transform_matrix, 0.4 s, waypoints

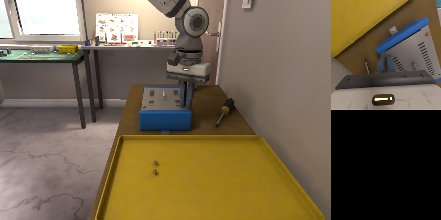R 614 390 72, 0 0 -100, -99 13 0, 8. Camera 754 -218 332, -29 86 -41, 95 32 2
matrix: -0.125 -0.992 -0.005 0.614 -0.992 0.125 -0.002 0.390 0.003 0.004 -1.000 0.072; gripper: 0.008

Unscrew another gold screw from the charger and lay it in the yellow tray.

matrix: 0.708 -0.706 -0.009 0.614 -0.706 -0.708 0.004 0.391 -0.009 0.004 -1.000 0.071; gripper: 0.000
